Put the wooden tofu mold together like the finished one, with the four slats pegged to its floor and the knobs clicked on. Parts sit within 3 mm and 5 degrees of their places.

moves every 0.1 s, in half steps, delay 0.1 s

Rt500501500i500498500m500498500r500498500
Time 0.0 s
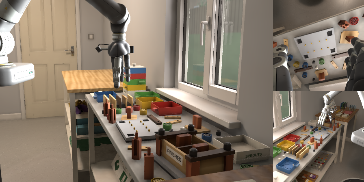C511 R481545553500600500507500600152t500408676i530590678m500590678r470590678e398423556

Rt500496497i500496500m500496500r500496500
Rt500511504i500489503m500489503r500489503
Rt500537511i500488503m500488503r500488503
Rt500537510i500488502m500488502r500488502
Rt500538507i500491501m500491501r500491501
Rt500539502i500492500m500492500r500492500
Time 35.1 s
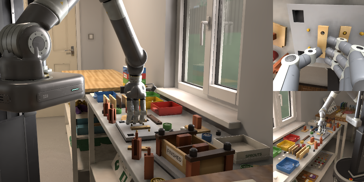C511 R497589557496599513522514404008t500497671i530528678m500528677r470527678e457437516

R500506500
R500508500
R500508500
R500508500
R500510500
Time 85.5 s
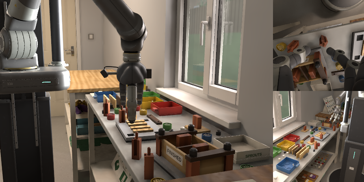C511 R496562475500600500497500600041t500467676i530622659m500531678r470625657e426424486

B500500557
R500500502 B500500564
B500500570
B500500574
R500500500 B500500576
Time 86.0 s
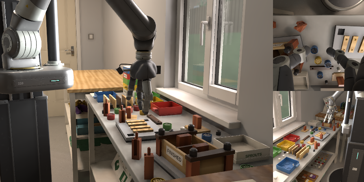C511 R507562503500600500475500597041t500467676i530622659m500531678r470625657e436424497

B500500577
B500500576
B500500573
B500500568
B500500561
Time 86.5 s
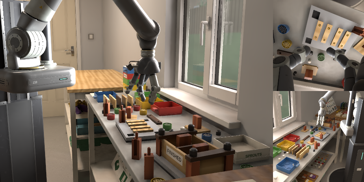C511 R512562542500600500448500585041t500467676i530622659m500531678r470625657e445425516

B500500553
B500500544
B500500534
R500500498 B500500522
B500500511
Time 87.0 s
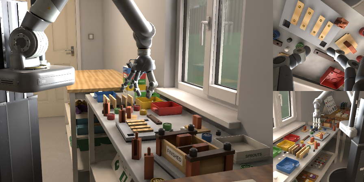C511 R508562567500600499433500574041t500467676i530622659m500531678r470625657e448425529

R502500496
hold
hold
hold
R498502482500506500500
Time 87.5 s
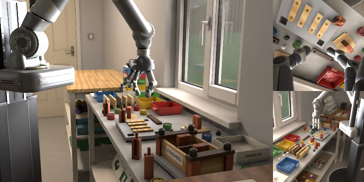C511 R508562569500600500431500573041t500467676i530622659m500531678r470625657e448425530

R494504458500514500500
R492506432502522500500
R488510414502530500500
R489512400502536500500
R487512392500536502500
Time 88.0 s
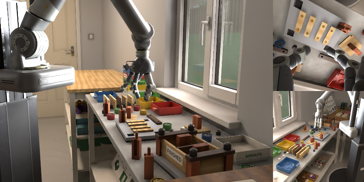C511 R506564555500600500444500583041t500467676i530622659m500531678r470625657e445423525

R487512390500536502500
R489512392502538500500
R489512392502538500500
R491512390500538500500
R491512392500538500500
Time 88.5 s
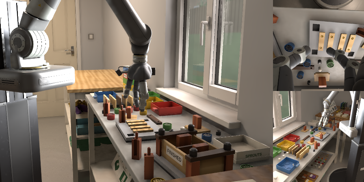C511 R503567525500600502477498597041t500467676i530622659m500531678r470625657e441422514

R491512392500538500500
R493512390500536500500
R493512392500536500500
R493512398502536500500
R492510408500532500500
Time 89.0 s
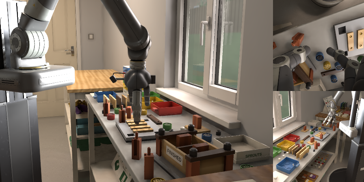C511 R501571495500600503513497599041t500467676i530622659m500531678r470625657e440424502

R494508428500524500500
R498504454500514500500
R498502478498508500500
hold
hold
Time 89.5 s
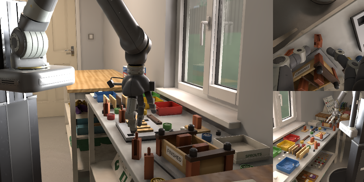C511 R499572479501600504532496595041t500467676i530622659m500531678r470625657e440427495

hold
hold
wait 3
R502500500
hold
hold
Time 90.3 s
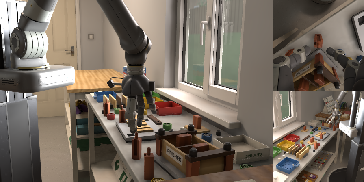C511 R500572479501600503532496595041t500467676i530622659m500531678r470625657e440426496

hold
R500518502
R500538504
R500550502502502500500e530524490
R500550500
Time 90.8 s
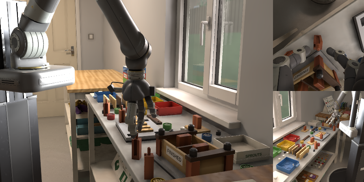C511 R500578479501600504532496595041t500467676i530622659m500531678r470625657e442429495

R500542500
R498530500
R498514500
hold
hold
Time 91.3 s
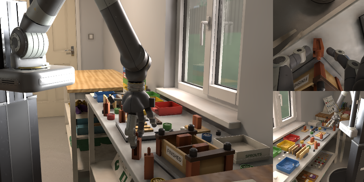C511 R500586479501600504533496594041t500467676i530622659m500531678r470625657e448434492

Rt500504500i500503497m500496500
hold
Rt500504500m500496500
Rt500504500i500503497m500496500
Rt500504500m500496500
Rt500504500m500496500
Rt500504500m500496500
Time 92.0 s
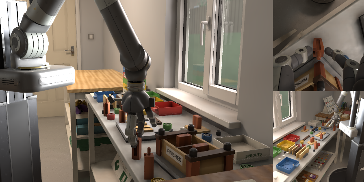C511 R500586479501600504533496594029t500473675i530621660m500525678r470625657e448434492

Rt500504500m500496500
Rt500499500m500501500
Rt500509497i500502498m500485495r500497503
Rt500519492i500499501m500470486r500493506
Rt500527488i500495504m500460479r500493506
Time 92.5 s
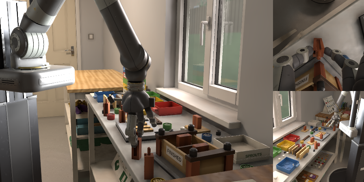C511 R500586479501600504533496594023t500475675i530620661m500522677r470624657e448434492

Ri500493505m500462480r500492506
Rt500526488i500492506r500492506
Ri500492505m500462480r500492506
Rt500526489i500492505r500492505
Ri500494504r500492505
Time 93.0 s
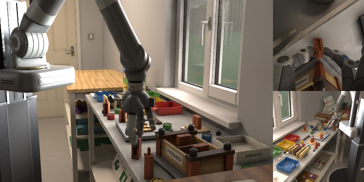C511 R500586479501600504533496594020t500477674i530611668m500520677r470612667e448434492

R500490500i500493504r500492505
R500470502r500492505
R506454516500506500500
R518446538500518500500i500497501
R530456566500532500500
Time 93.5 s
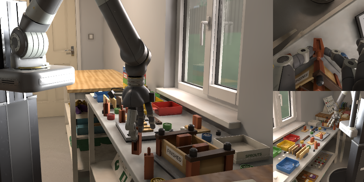C511 R500580481502600504535496594020t500477675i530601674m500520677r470600674e445430495

R542476588500546500500i500497501
R545494600500554500500i500496502
R547498604500554500500
R547498604500554498500
R545498602500554498500
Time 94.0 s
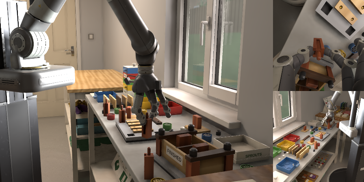C511 R511574504503600503570496571020t500477675i530596676m500520677r470599675e449427512

R542498594502550498500
R538496582502544498500
R528498562500536500500
R518500544500524500500
R512500528500512498500
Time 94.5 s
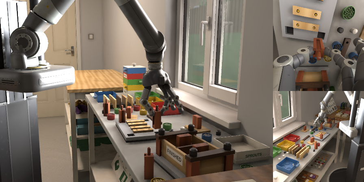C511 R522574528505600501594495533020t500477675i530595676m500520677r470599675e454429530

hold
hold
R500500500502500500500
R500498498
R500498498500500500500
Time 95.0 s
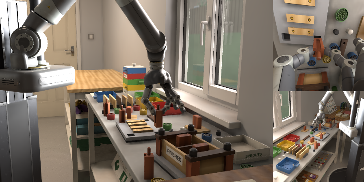C511 R523574531506600501596494528020t500477675i530595676m500520677r470599675e455430532

R498504500
R498516502498502500500
R500522502
R500524502
R500518500
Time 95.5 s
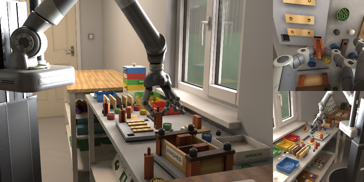C511 R523577531506600500596495527020t500477675i530595676m500520677r470599675e457431533

R500508498
hold
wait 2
R500500500
R500502500
R500504500
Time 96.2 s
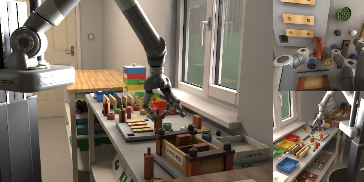C511 R523579531506600500596495527020t500477675i530595676m500520677r470599675e458432533

R500508500
R498510500
R498510500
R500508500
R500510500
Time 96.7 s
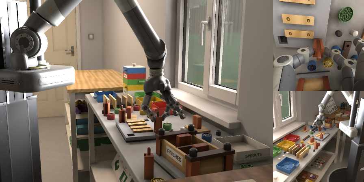C511 R523581531506600500596495527020t500477675i530595676m500520677r470599675e459434533

R500510500
R500510500
R500508500
hold
hold
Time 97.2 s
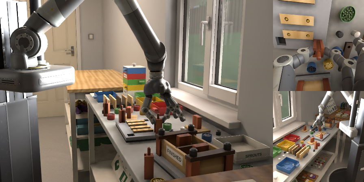C511 R523584531506600500596495527020t500477675i530595676m500520677r470599675e461435533

hold
Rt500513495m500479492
R500498500t500499500m500499500
Rt500498500m500501500
Rt500498500m500502500
Rt500497500m500503500
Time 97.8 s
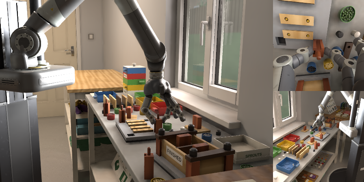C511 R523584531506600500596495527024t500475675i530595676m500523677r470599675e461435533

Rt500494500i500508496m500507500r500507496
Rt500492500i500517491m500507500r500514491
Rt500498500i500518489m500502500r500519487
Rt500495501i500515490m500505501
Ri500511491r500512491
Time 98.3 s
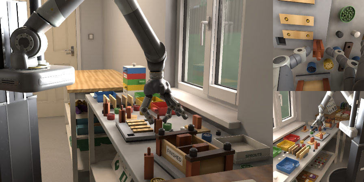C511 R523584531506600500596495527037t500469675i530612667m500529678r470615665e461435533

Ri500510492r500507494
Ri500507494r500505496
Ri500505496
Rr500504497
Rr500502498
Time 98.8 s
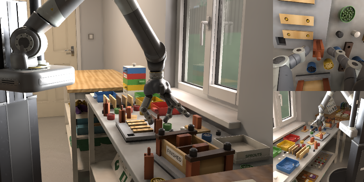C511 R523584531506600500596495527044t500466676i530625657m500533678r470623658e461435533

hold
Rt500501500m500498500
R500486500t500503500m500496499r500499501
R500468500t500506499i500497503m500491498r500495504
R494444506t500501500i500499500m500499500r500500499
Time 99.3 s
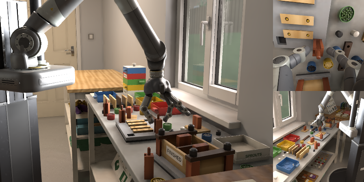C511 R523582531506600500596494527040t500467676i530625657m500530678r470624658e460434533

R486422518t500499500i500500499m500502501r500502498
R468430542500506500500i500502498m500504501
R448460570500514500500
R436488588500520502500e456476554
R434502592500520502500
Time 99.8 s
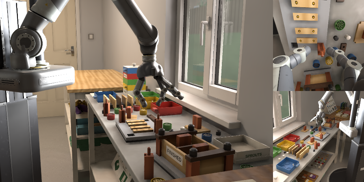C511 R515567543506600500598494520040t500467676i530625657m500531678r470625656e447424537

R432506594500518502500
R430508592500516502500
R432508592500516502500
R432508594502518502500
R432506592502518500500
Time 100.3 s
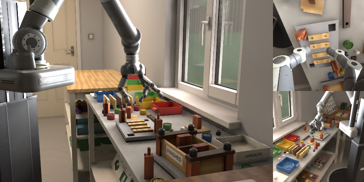C511 R496569568505600499600495503040t500467676i530625657m500531678r470625656e437420552

R432506592500518500500
R432508592500516502500
R432508594502516502500
R432508592502518502500
R432506592502518500500
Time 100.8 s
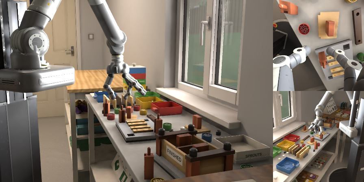C511 R479570591505600498599495488040t500467676i530625657m500531678r470625656e427420564

R436506590502516500500
R440506584502516502500
R450506566502512502500
R466504548502508500500
R480500528
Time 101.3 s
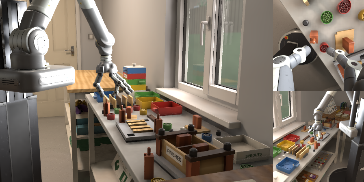C511 R461572615504600499596496472040t500467676i530625657m500531678r470625656e418422576

R492500510500502500500
R500500500
hold
hold
hold
hold
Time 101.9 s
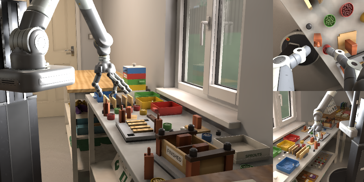C511 R459573618504600499595495471040t500467676i530625657m500531678r470625656e417423578

hold
R498500498
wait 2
R500502500
R502518502500496500500e504510514
R502534504500494502500e514520526
R502548504
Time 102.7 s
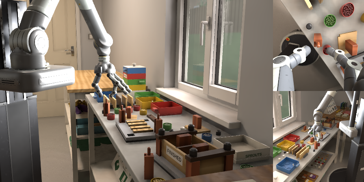C511 R459574618504600499596495472040t500467676i530625657m500531678r470625656e417424579

R502552502
R498542498
R498528498502500498500
R500514498
hold
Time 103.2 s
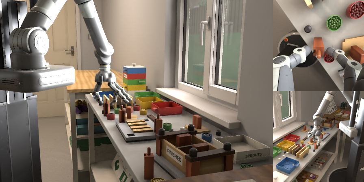C511 R460586618504600499596496473040t500467676i530625657m500531678r470625656e422430586

hold
hold
Rt500505500m500495500
hold
Rm500495500
Rt500505500m500495500
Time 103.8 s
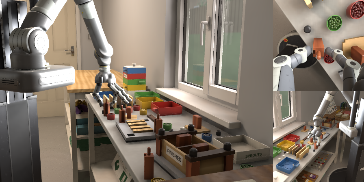C511 R460586618504600499596496473033t500471676i530625657m500527678r470625656e422430586

Rt500505500m500495500
Rm500495500
Rt500504500m500494500
Rt500505499i500499501m500491497r500499501
Rt500515494i500494505m500476489r500494505
Rt500525489i500493506m500463480r500493506
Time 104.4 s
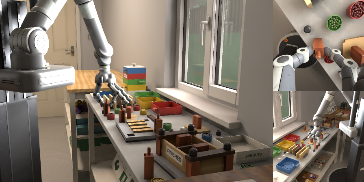C511 R460586618504600499596496473023t500475676i530625657m500522679r470625656e422430586

Rt500527487i500492506m500460478r500492506
Rt500527488i500492506r500492506
Ri500492506r500492506
Ri500492505r500492505
Ri500492505r500492505
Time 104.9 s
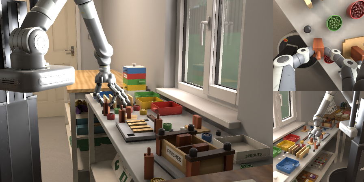C511 R460586618504600499596496473020t500477675i530613666m500520677r470614665e422430586

R500488500i500492505r500492505
R500470500i500492505r500492505
R506448494i500492505r500492505
R518426486i500493503r500491504
R538426470500494500500
